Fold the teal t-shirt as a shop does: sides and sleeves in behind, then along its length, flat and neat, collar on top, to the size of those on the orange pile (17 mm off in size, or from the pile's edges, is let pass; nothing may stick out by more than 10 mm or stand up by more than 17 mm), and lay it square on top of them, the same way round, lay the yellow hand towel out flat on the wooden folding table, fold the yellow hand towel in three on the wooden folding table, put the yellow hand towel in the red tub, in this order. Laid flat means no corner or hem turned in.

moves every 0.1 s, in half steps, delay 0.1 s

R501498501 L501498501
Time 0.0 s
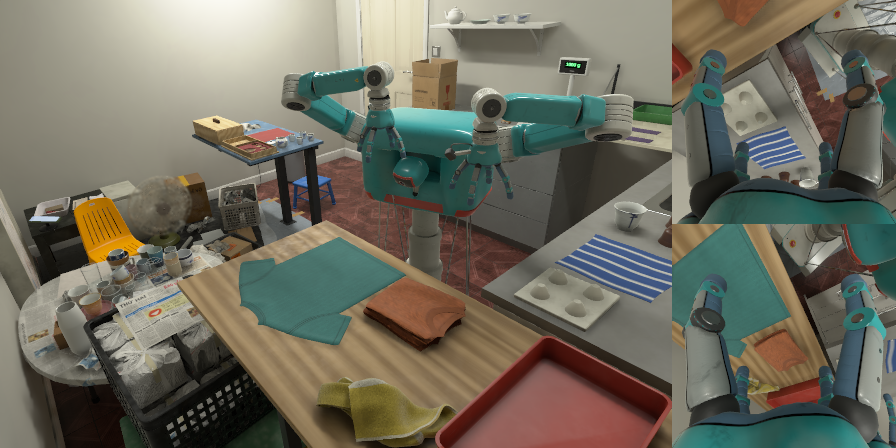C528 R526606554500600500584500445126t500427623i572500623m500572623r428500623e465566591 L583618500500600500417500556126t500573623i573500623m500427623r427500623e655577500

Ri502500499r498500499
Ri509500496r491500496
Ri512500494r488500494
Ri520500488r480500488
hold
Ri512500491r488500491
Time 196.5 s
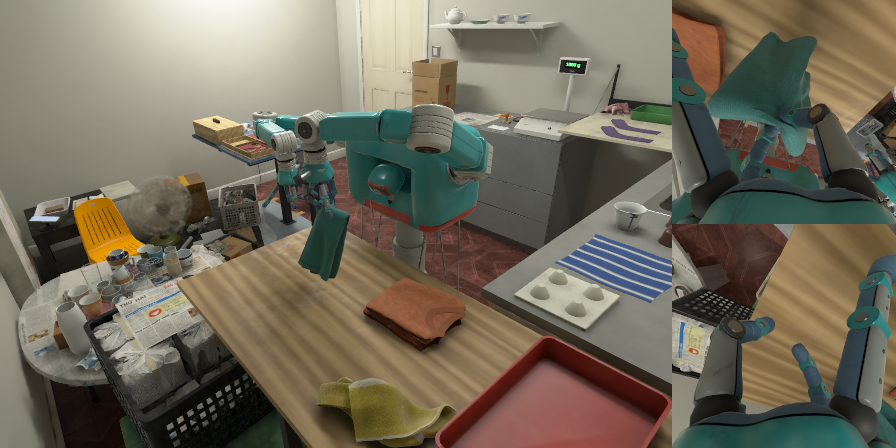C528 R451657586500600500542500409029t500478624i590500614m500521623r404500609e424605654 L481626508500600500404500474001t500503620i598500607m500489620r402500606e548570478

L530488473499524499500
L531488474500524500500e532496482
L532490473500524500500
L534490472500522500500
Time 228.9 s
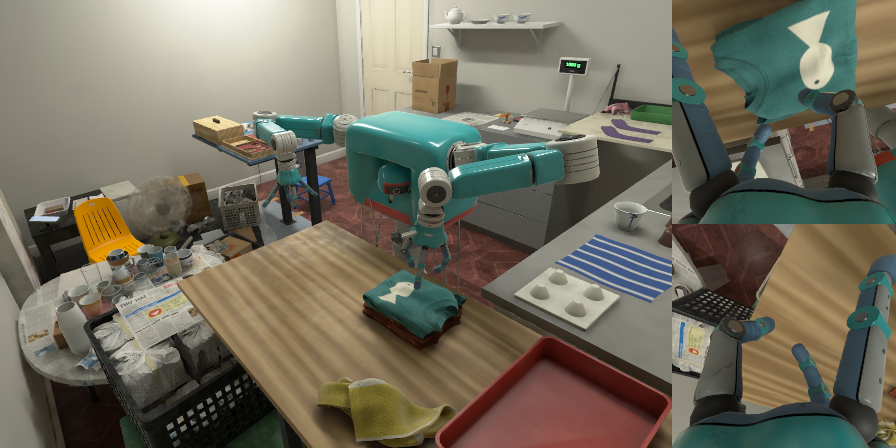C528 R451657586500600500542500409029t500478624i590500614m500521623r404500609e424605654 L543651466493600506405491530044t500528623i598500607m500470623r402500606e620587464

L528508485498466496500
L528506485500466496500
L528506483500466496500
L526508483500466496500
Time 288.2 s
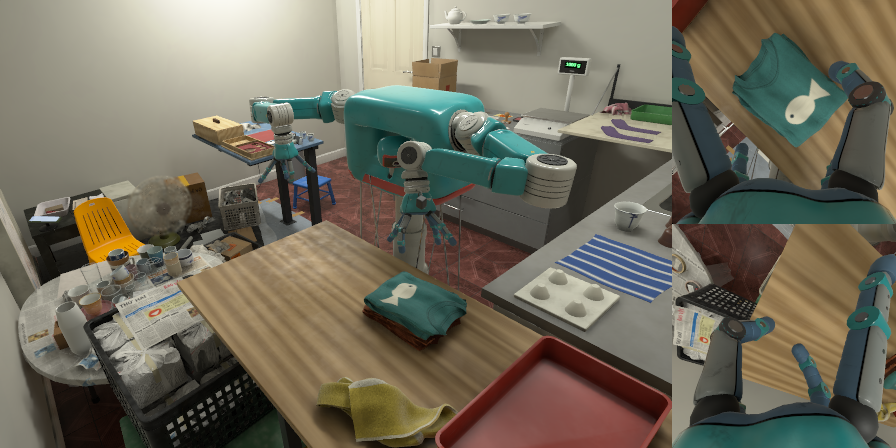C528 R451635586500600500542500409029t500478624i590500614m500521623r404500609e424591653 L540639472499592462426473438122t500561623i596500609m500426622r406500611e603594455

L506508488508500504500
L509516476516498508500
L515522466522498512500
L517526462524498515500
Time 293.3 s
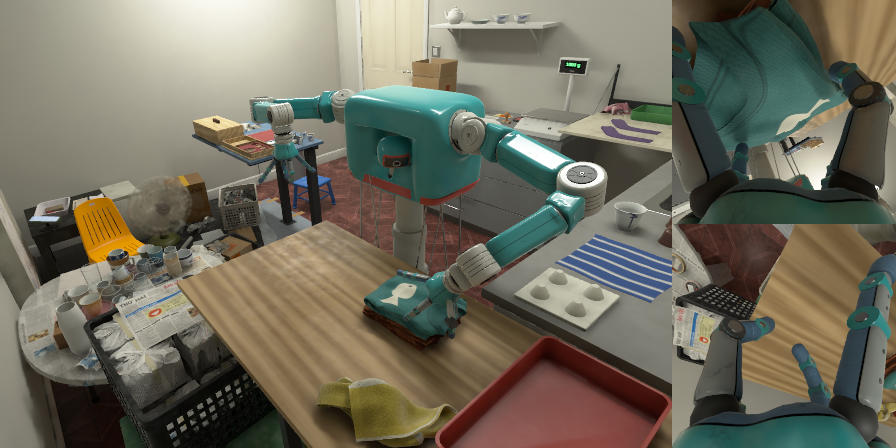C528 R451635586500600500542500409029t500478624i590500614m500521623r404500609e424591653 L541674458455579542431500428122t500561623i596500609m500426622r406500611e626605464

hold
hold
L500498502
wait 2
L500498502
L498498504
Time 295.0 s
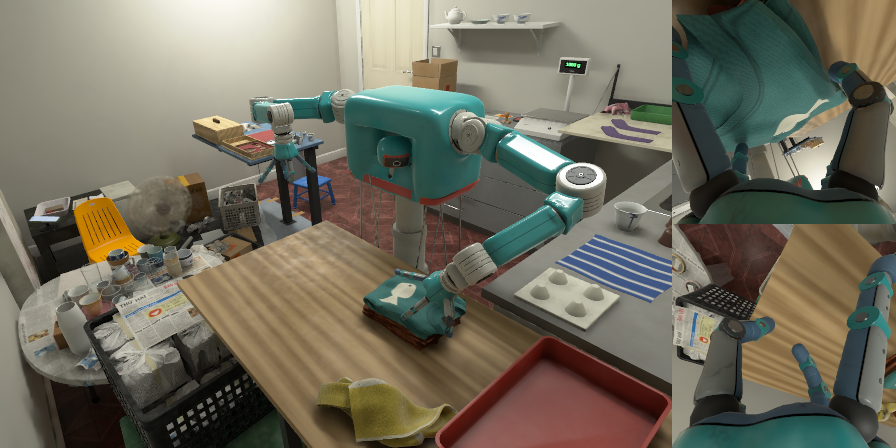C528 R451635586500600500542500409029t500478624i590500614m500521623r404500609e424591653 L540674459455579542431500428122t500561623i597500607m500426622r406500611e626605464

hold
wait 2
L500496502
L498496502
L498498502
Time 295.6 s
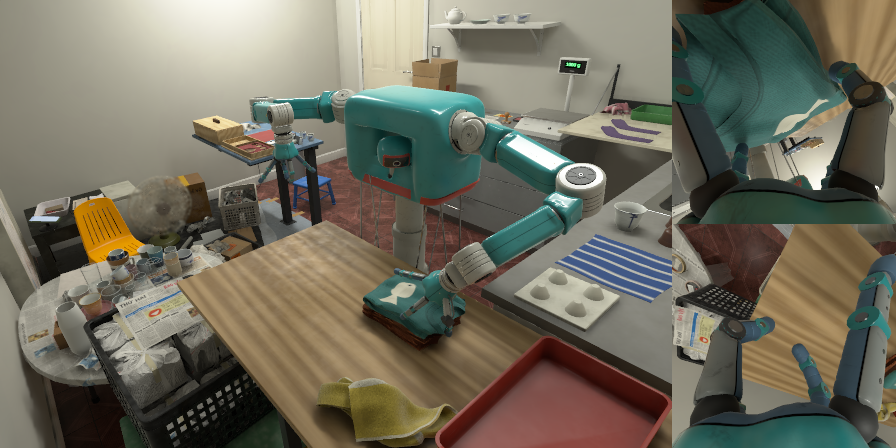C528 R451635586500600500542500409029t500478624i590500614m500521623r404500609e424591653 L539674459455579542431500428122t500561623i597500607m500426622r406500611e626605464

L498498502
hold
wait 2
L510496494
L516494488
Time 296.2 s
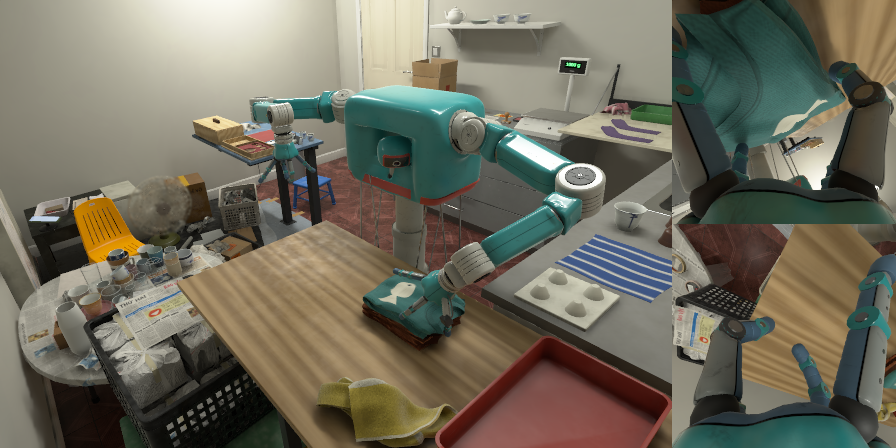C528 R451635586500600500542500409029t500478624i590500614m500521623r404500609e424591653 L539674459455579542431500428122t500561623i597500607m500426622r406500611e626605464

L518490488498502498500
L516488492494504494500
L512482496492506492500
L512474498490510490500
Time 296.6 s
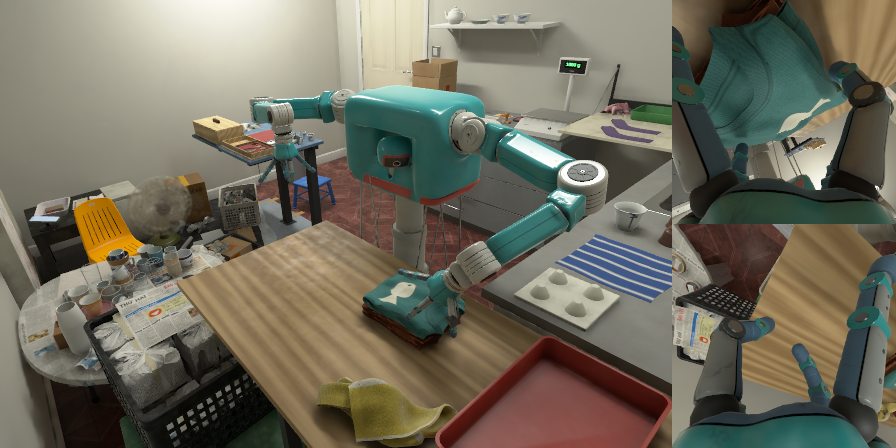C528 R451635586500600500542500409029t500478624i590500614m500521623r404500609e424591653 L542672457457580541430500429122t500561623i596500608m500426622r406500611e627603464

L512470500488512488500
L512468502486512488500
L510472504486512488500
L508478506486512488500
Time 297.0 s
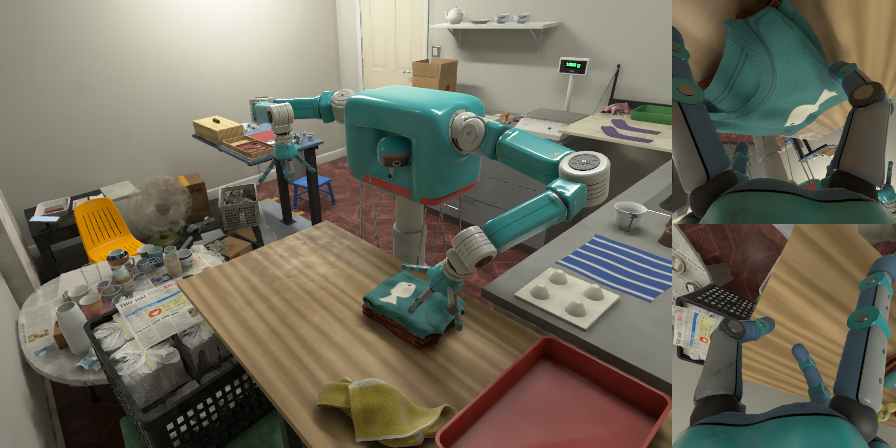C528 R451635586500600500542500409029t500478624i590500614m500521623r404500609e424591653 L545666457468588536424499435122t500561623i596500608m500426622r406500611e626596463

L506486508484518488500
L502492508482526490500
L500498510482528492500
L500500514482528494500
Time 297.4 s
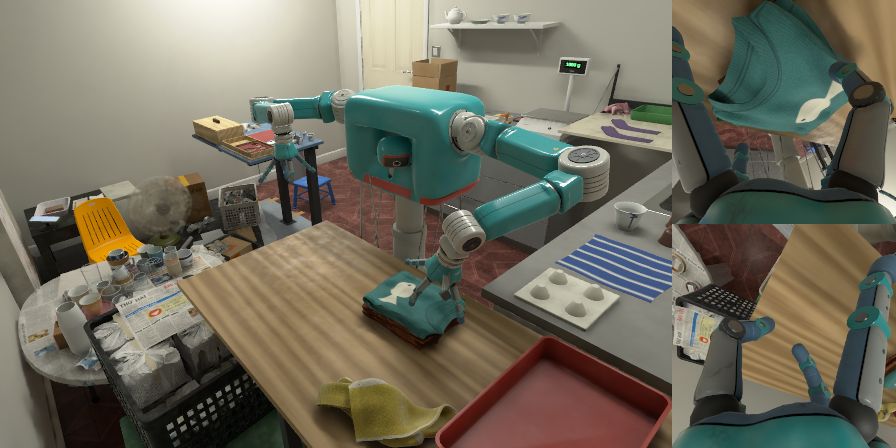C528 R451635586500600500542500409029t500478624i590500614m500521623r404500609e424591653 L546664458479593529416498446122t500561623i596500608m500426622r406500611e624595462

L498498516482528494500
L496500516482528494500
L494502516482528494500
L492504518482526492500
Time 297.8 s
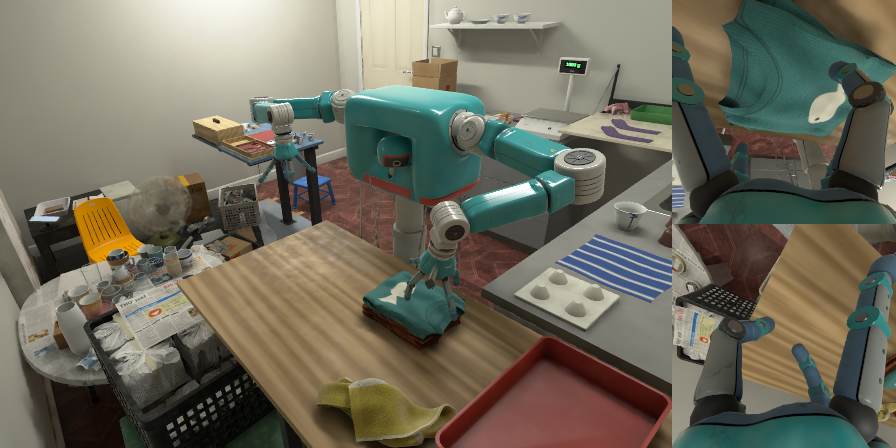C528 R451635586500600500542500409029t500478624i590500614m500521623r404500609e424591653 L545665461490598518406496467122t500561623i596500608m500426622r406500611e621596460

L492502518484524494500
L492504518486524494500
L492506516486522494500
L490508518488520496500
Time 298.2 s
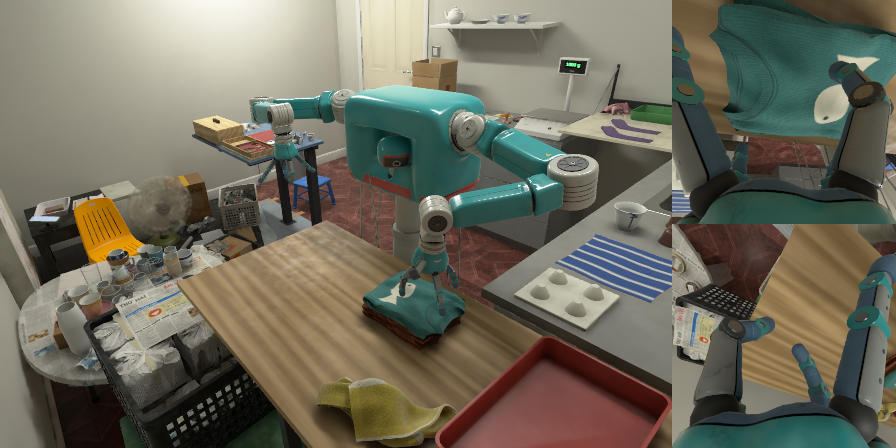C528 R451635586500600500542500409029t500478624i590500614m500521623r404500609e424591653 L544666464497600508401498486122t500561623i596500608m500426622r406500611e616600459

L490506516490516496500
L492504514492512496500
L496500508494508498500
hold
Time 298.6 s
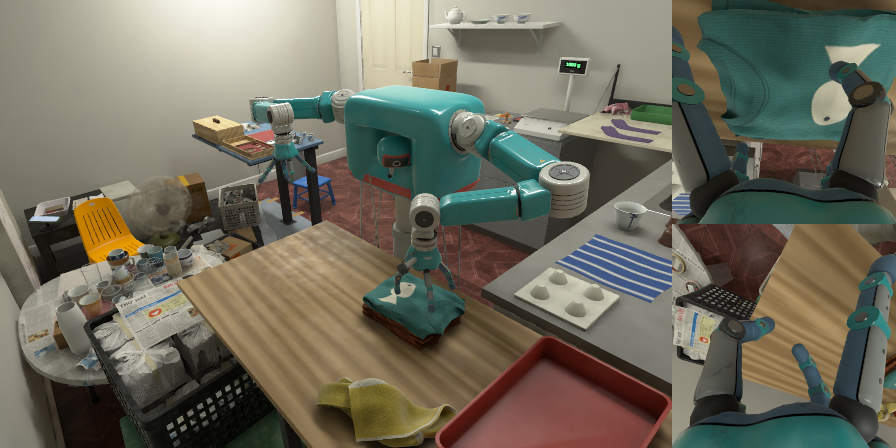C528 R451635586500600500542500409029t500478624i590500614m500521623r404500609e424591653 L542668467500600501400500497122t500561623i596500608m500426622r406500611e613602458

L502498500
hold
hold
hold
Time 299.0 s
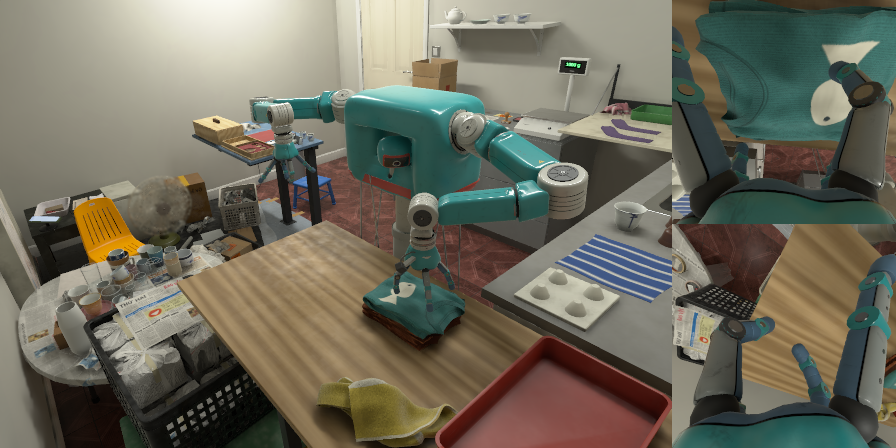C528 R451635586500600500542500409029t500478624i590500614m500521623r404500609e424591653 L542668467500600500400500498122t500561623i596500608m500426622r406500611e613602458

Lt500513498i490500508m500492496r504500503
Li486500510r505500504
Lt500513497
Lt500510496i492500505
Lt500508497
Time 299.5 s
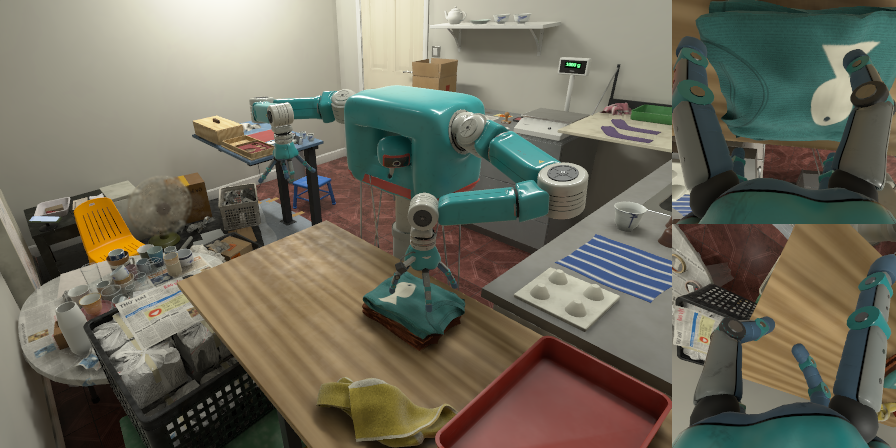C528 R451635586500600500542500409029t500478624i590500614m500521623r404500609e424591653 L542668467500600500400500498126t500576620i583500617m500419619r412500616e613602458

Lt500506498
hold
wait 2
L502502502
L502508502
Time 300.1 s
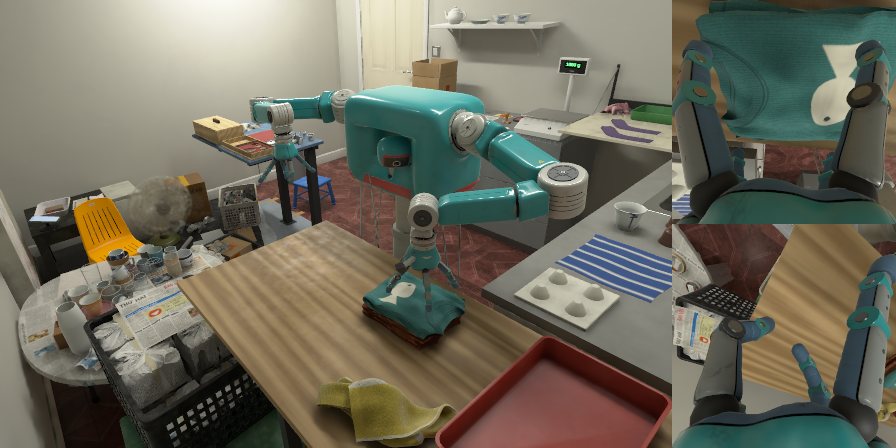C528 R451635586500600500542500409029t500478624i590500614m500521623r404500609e424591653 L542668467500600500400500498126t500582618i582500618m500418619r413500616e613602458

L500512500
L500514498502500502500
L502516500
L502518500
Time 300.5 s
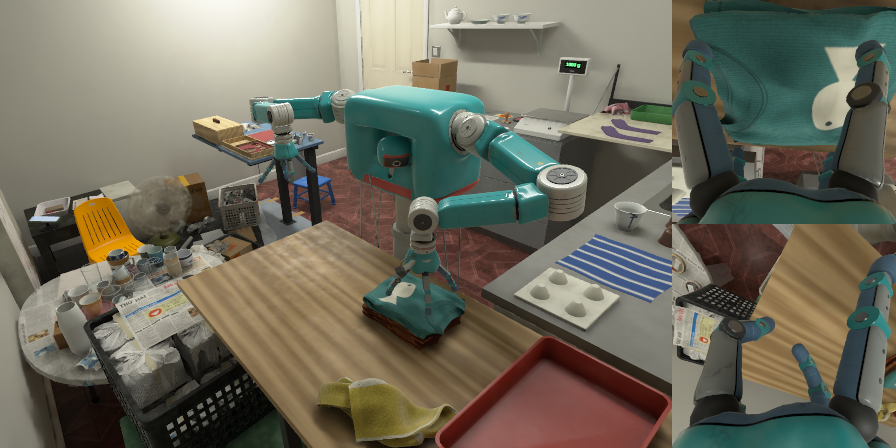C528 R451635586500600500542500409029t500478624i590500614m500521623r404500609e424591653 L542671467499600501400499498126t500582618i582500618m500418619r413500616e613604458

L502518500
L500518500
L500516500
L502514500
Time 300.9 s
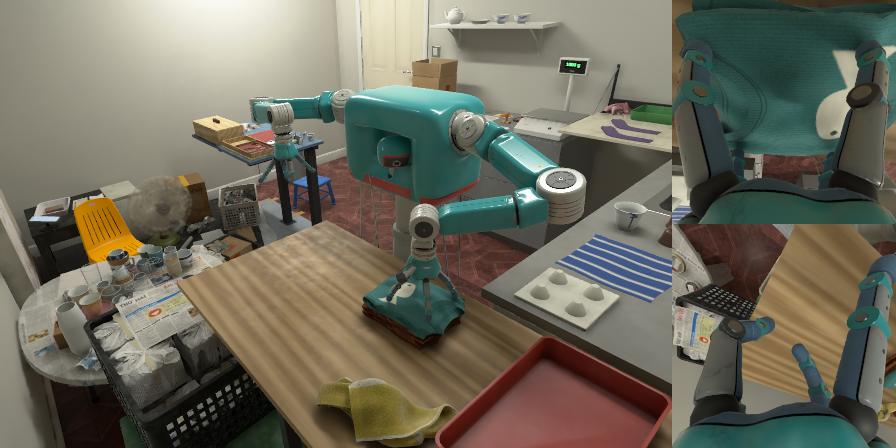C528 R451635586500600500542500409029t500478624i590500614m500521623r404500609e424591653 L542676467499600501400499498126t500582618i582500618m500418619r413500616e613606459

L502512500
L500510500
hold
L502500500
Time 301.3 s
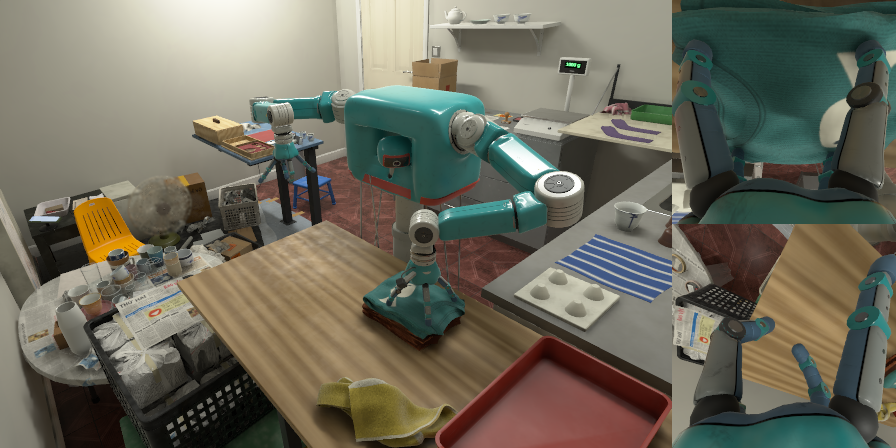C528 R451635586500600500542500409029t500478624i590500614m500521623r404500609e424591653 L542679467499600501400499498126t500582618i582500618m500418619r413500616e613608459

hold
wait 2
L500500502
L500504502
hold
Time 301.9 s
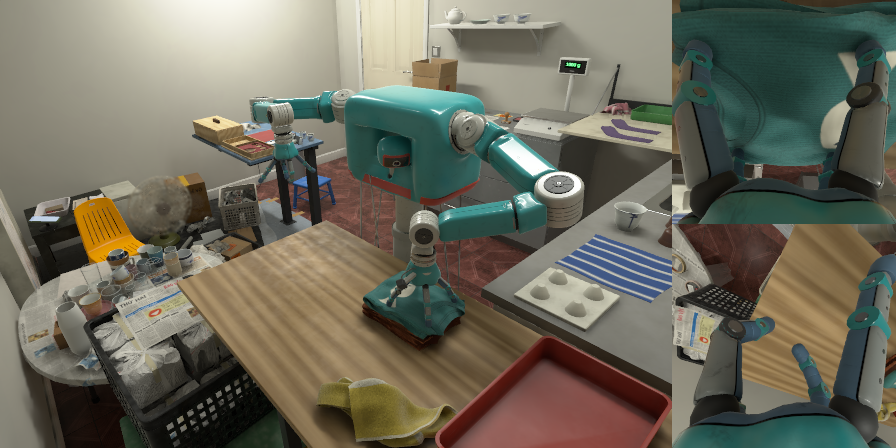C528 R451635586500600500542500409029t500478624i590500614m500521623r404500609e424591653 L542679467499600501400499498126t500582618i582500618m500418618r413500616e613608459

hold
hold
L502500500
L502504500
L502502500502500500500
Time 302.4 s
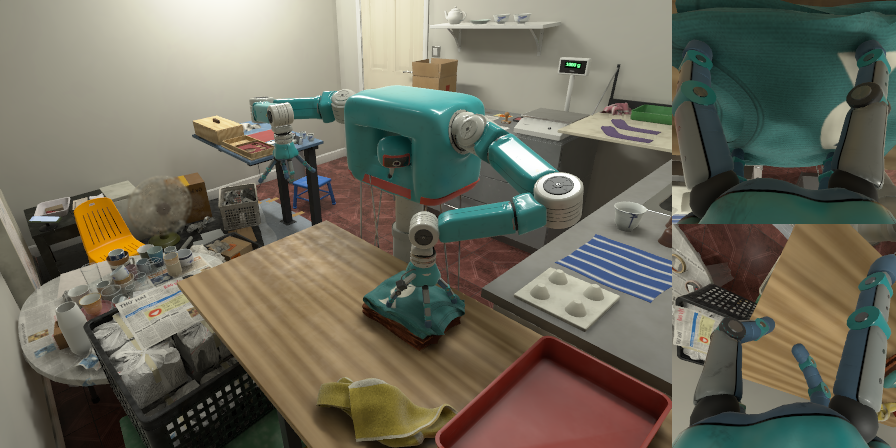C528 R451635586500600500542500409029t500478624i590500614m500521623r404500609e424591653 L542680467499600501400499498126t500582618i582500618m500418618r413500616e613608459

hold
hold
hold
L500500502
L498500504
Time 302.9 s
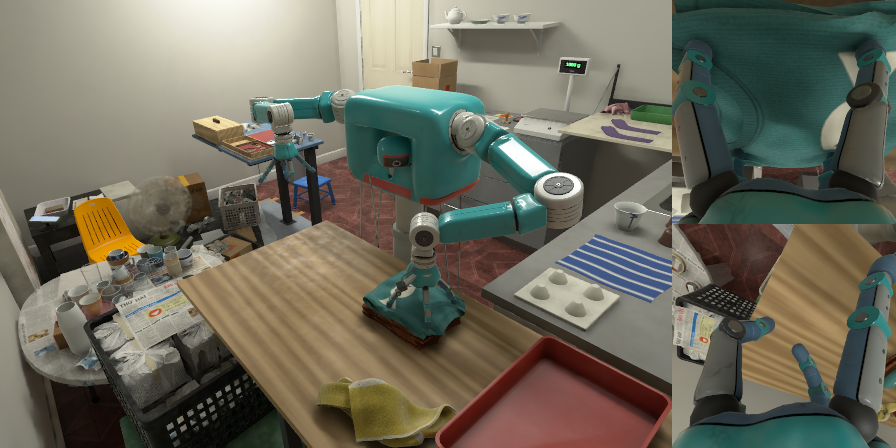C528 R451635586500600500542500409029t500478624i590500614m500521623r404500609e424591653 L542680467499600502400499498126t500582618i582500618m500418618r412500616e613608459

L496500504
L496500504
L498500504
L498500504
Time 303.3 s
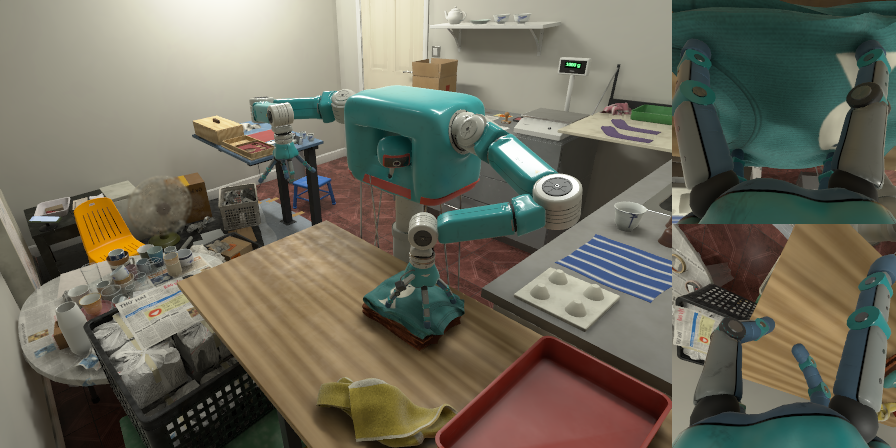C528 R451635586500600500542500409029t500478624i590500614m500521623r404500609e424591653 L541680467499600502400499497126t500582618i583500618m500418618r412500616e612609459

L496498506
L496498506
L496500506
L496500504
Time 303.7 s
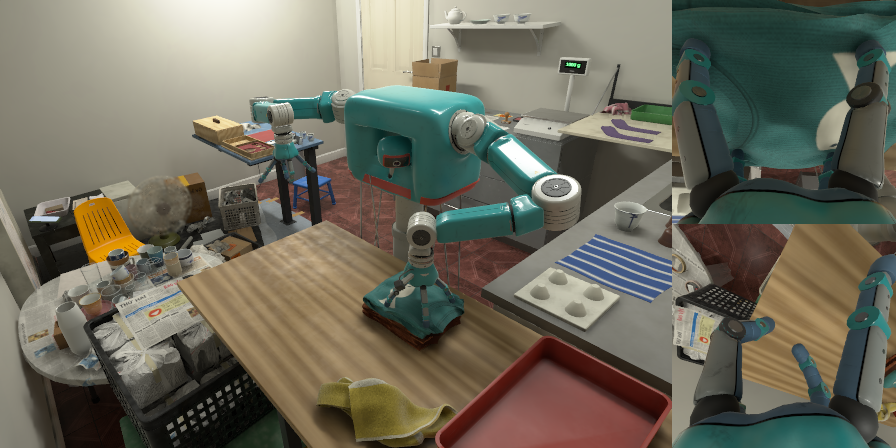C528 R451635586500600500542500409029t500478624i590500614m500521623r404500609e424591653 L540680468499600502400499497126t500582618i584500617m500418618r412500616e611609459

hold
hold
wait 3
L500478502
L500456502498500502500
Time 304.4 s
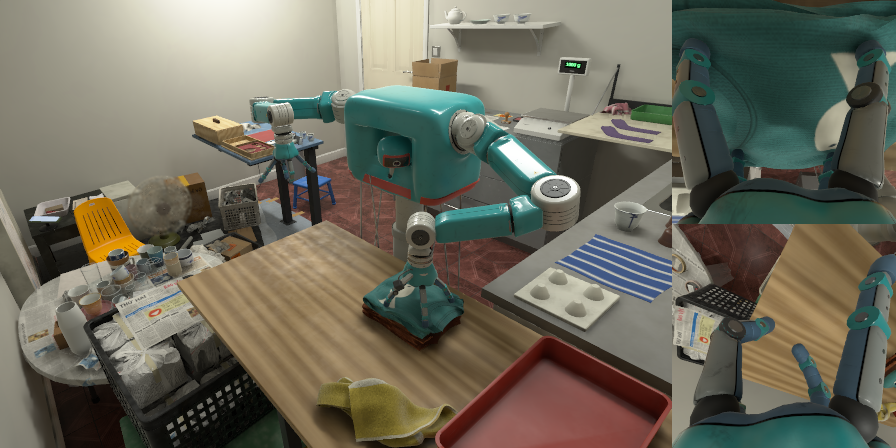C528 R451635586500600500542500409029t500478624i590500614m500521623r404500609e424591653 L540680468499600502400499497126t500582618i584500617m500418618r412500616e611609459

L500442502494494502500
L500436502488486504500
L500430504484482506500
L500428506482478506500
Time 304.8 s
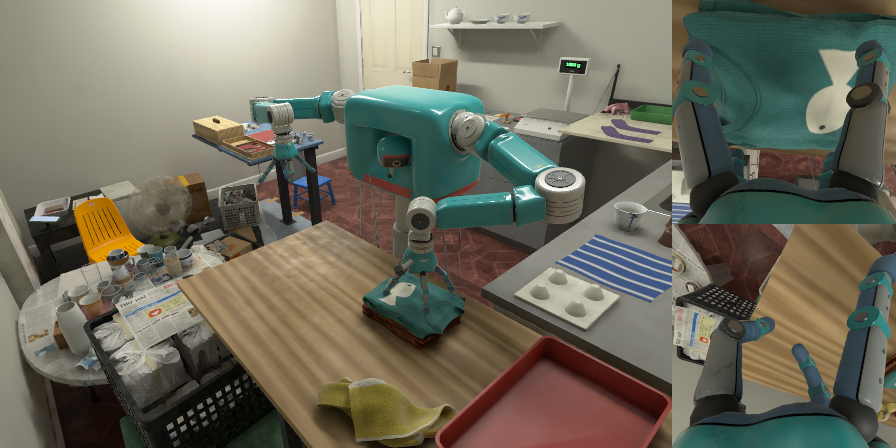C528 R451635586500600500542500409029t500478624i590500614m500521623r404500609e424591653 L540668468496600495400496491126t500582618i582500618m500418618r412500616e613602458

L500428506480476506500
L500430508478476506500e494466494
L500434508478476506500e486474494
L498440508480476506500e486482492
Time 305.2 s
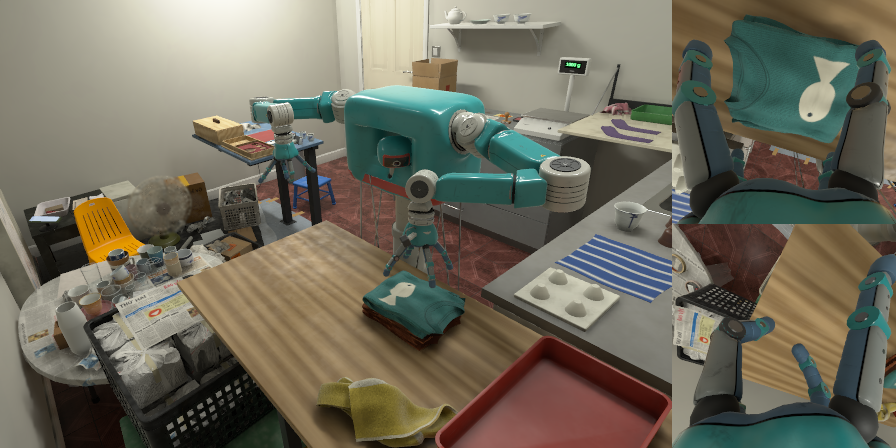C528 R451635586500600500542500409029t500478624i590500614m500521623r404500609e424591653 L540654469494598482403489477126t500582618i582500618m500418618r412500616e612597457

L498448510482478506500
L498454510484480506500
L498464508486484506500
L500474506488488504500
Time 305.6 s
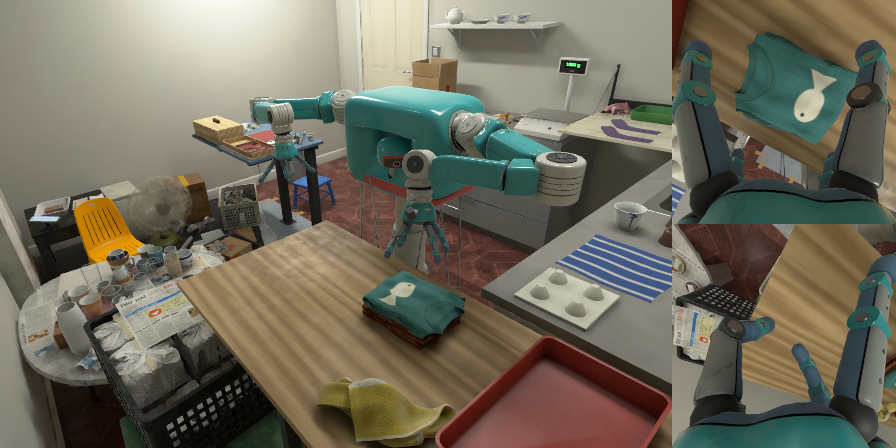C528 R451635586500600500542500409029t500478624i590500614m500521623r404500609e424591653 L539642471493594466410479462126t500582618i582500618m500418618r412500616e607594456

L500484504492492502500
hold
hold
hold
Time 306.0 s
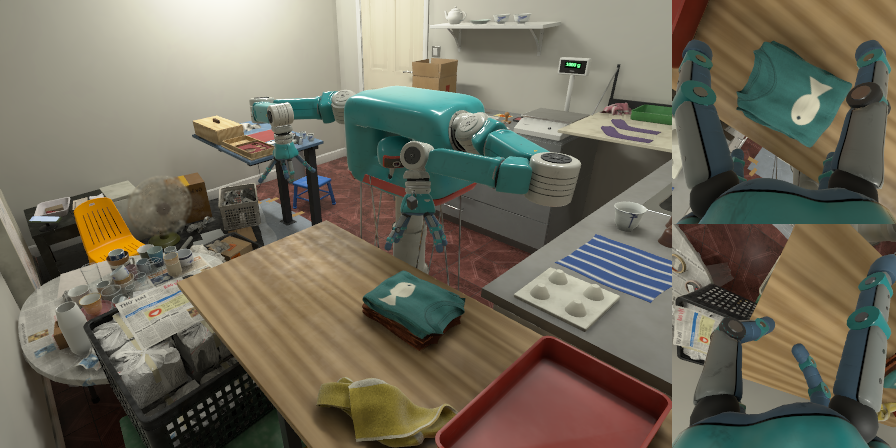C528 R451635586500600500542500409029t500478624i590500614m500521623r404500609e424591653 L539639471493592461412476459126t500582618i582500618m500418618r412500616e605594455

L494504508502498498500t500488505i514500490m500511505r491500493
L484508514504496498500t500483507i512500492m500521508r492500494
L476512517506494498500t500489504i512500491m500511504r492500493e462516495
L474516519508490498500t500491503i504500497m500514505r496500497e458504495
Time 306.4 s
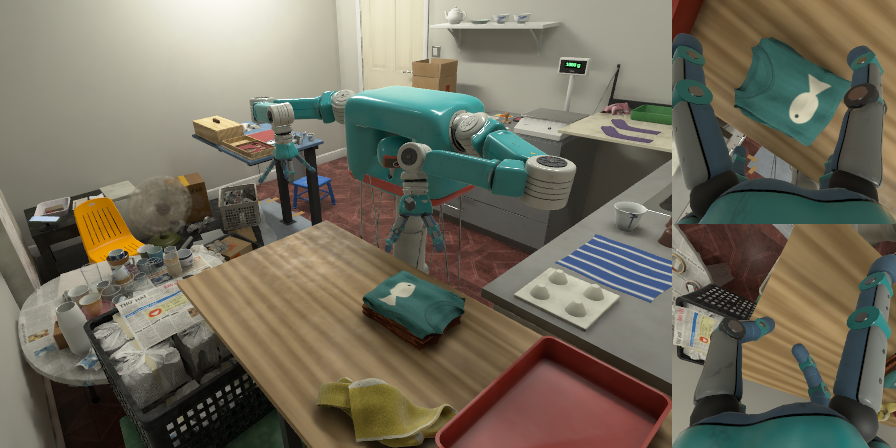C528 R451635586500600500542500409029t500478624i590500614m500521623r404500609e424591653 L537640473495593463412478457126t500573622i591500613m500426622r408500612e602596455

L472520521508490498500t500485503i497500502m500524504r501500501e456496495
R502498502 L472524523508490496500t500501500i501500499m500501500r499500499e456500495
L472528521510488496500t500496501i499500501m500510501r501500501e454502499
L472534521510488498500t500509497i503500497m500486496r498500498e454508503
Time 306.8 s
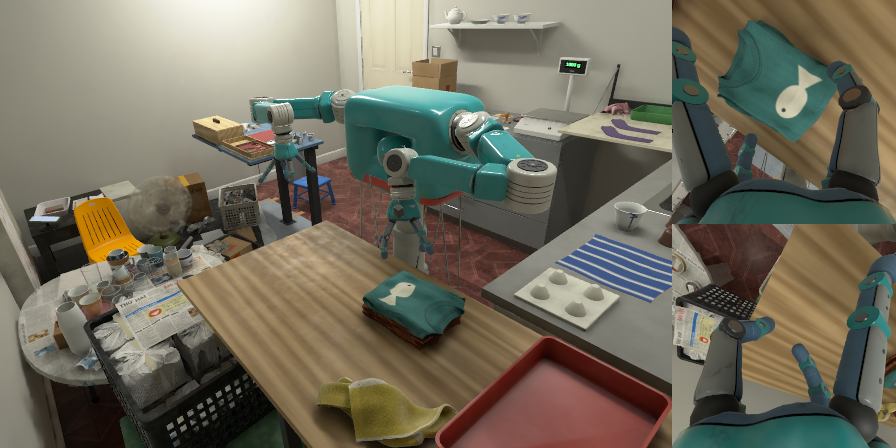C528 R451635586500600500542500409029t500478624i590500614m500521623r404500609e424591653 L531646478500595469416483449105t500562626i593500611m500443627r406500610e590596454

L474538519510488498500e464520503
L476540519510486496500e468528503
L480544516510486496500
L482546512510486496500i501500500r497500497
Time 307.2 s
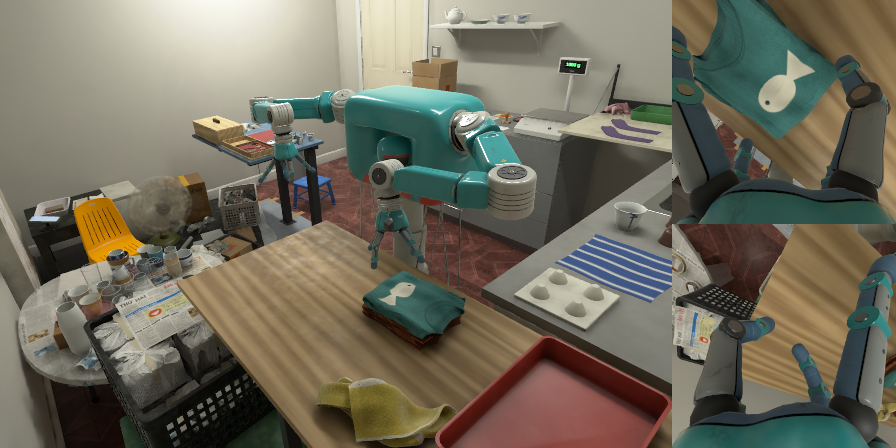C528 R451635586500600500542500409029t500478624i590500614m500521623r404500609e424591653 L526654481505597475420489441121t500568624i595500609m500434624r406500610e584600454

L486544510510488498500i500500501
L490544508510488498500i500500501
L494544506510488496500
L496542502508490498500
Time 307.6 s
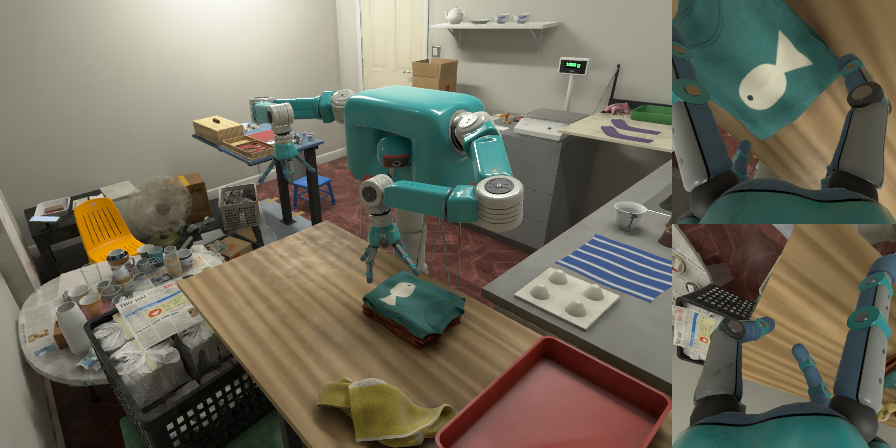C528 R451635586500600500542500409029t500478624i590500614m500521623r404500609e424591653 L522666484511598485427497432124t500569623i596500609m500432623r405500610e579608456

L498542502504494500500i501500499
L502540500502496500500
L502536502
L500530500
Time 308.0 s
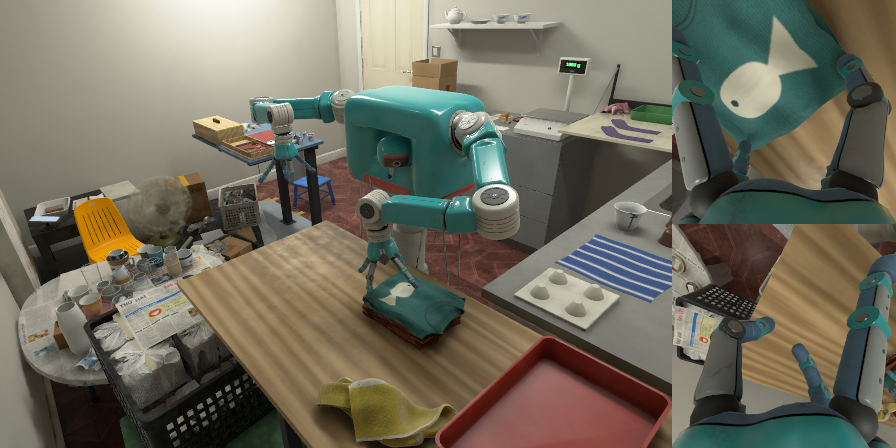C528 R451635586500600500542500409029t500478624i590500614m500521623r404500609e424591653 L522674484512599488430500428124t500569623i595500610m500432623r405500610e580612457

L500516502
hold
hold
L502498500
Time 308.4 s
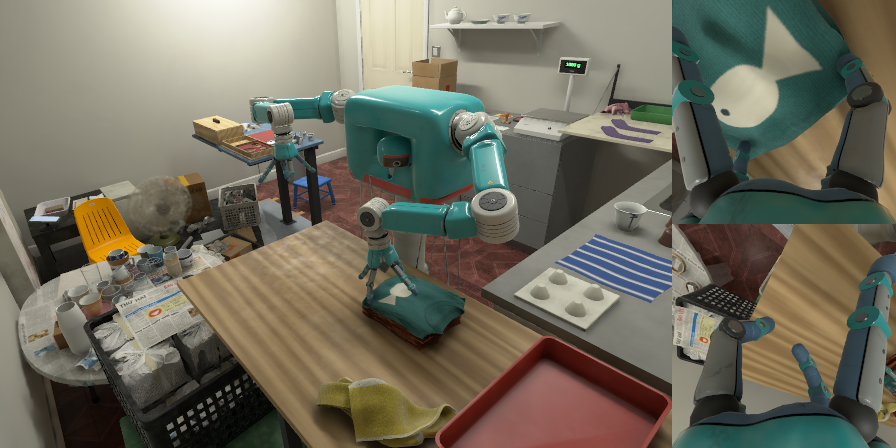C528 R451635586500600500542500409029t500478624i590500614m500521623r404500609e424591653 L522678484512599489430500428124t500569623i595500610m500431623r405500610e580615458

L502500500
L502502500
L502502500
hold
L502500502
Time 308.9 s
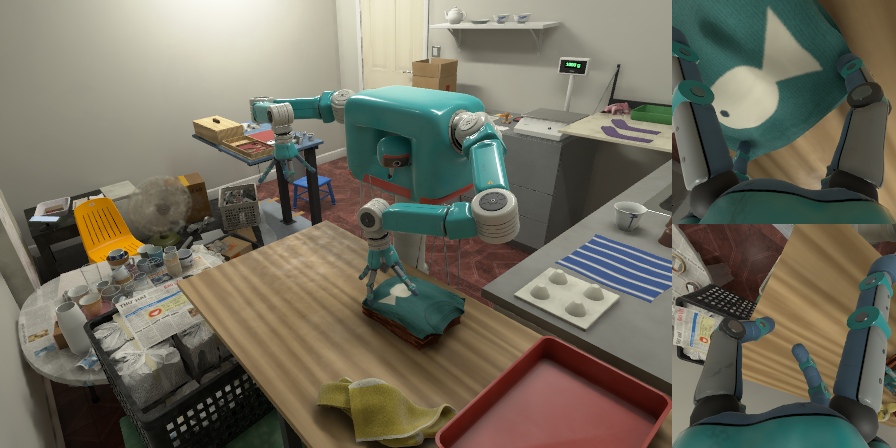C528 R451635586500600500542500409029t500478624i590500614m500521623r404500609e424591653 L522679484512599489430500428124t500569623i595500610m500431623r405500610e580615458

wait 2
L502502500t500499500
L502504500
L502504502
Lt500499500
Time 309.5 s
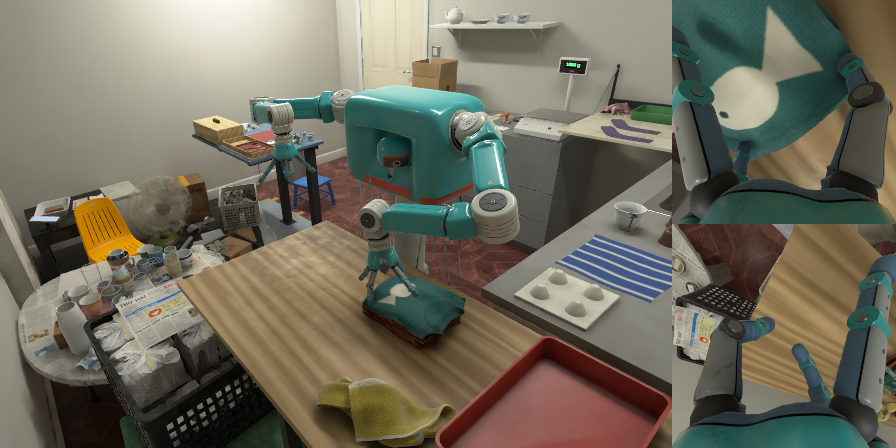C528 R451635586500600500542500409029t500478624i590500614m500521623r404500609e424591653 L522679484512599488430500428125t500569623i595500610m500431623r405500610e580615458

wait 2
L500502502
L498502504
Lt500498501
L498502506m500501500
L496502506
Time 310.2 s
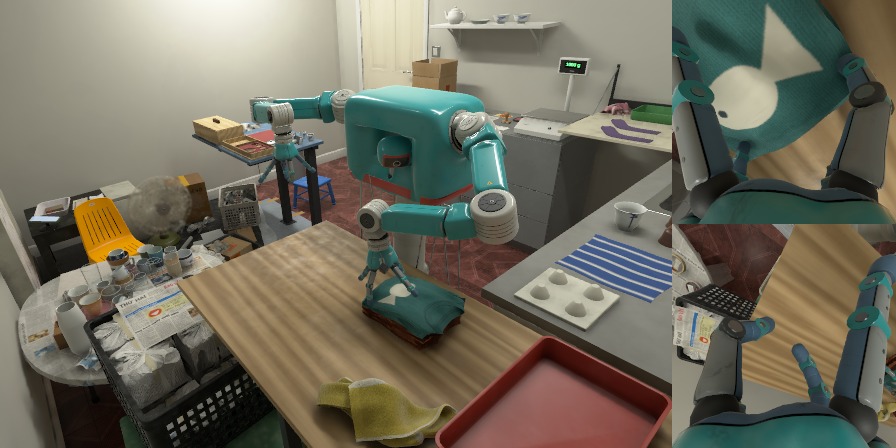C528 R451635586500600500542500409029t500478624i590500614m500521623r404500609e424591653 L521679484512599488430500428125t500569623i595500610m500431623r405500610e579615458

L496502506
L496500508
L496500508m500502501
L496502508
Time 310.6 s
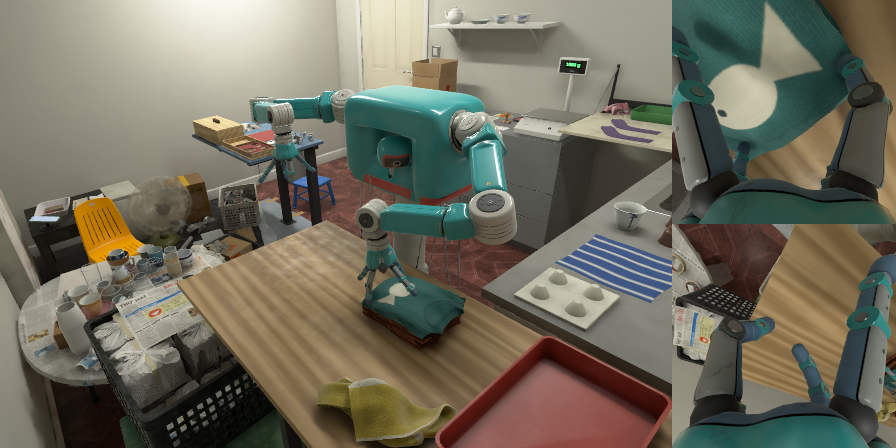C528 R451635586500600500542500409029t500478624i590500614m500521623r404500609e424591653 L521679485512599488430500428125t500569623i595500610m500430623r405500610e578616458

L496502506m500502501
hold
hold
hold
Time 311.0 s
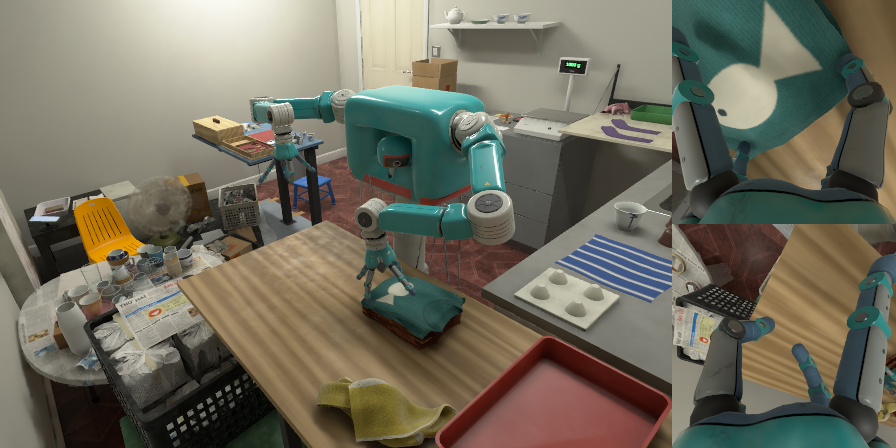C528 R451635586500600500542500409029t500478624i590500614m500521623r404500609e424591653 L520679485513599488430500428124t500569623i595500610m500431623r405500610e578616459

Lm500503501
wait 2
L498502504
L496502506
L496500506
L496500506
L494502506
L494502506
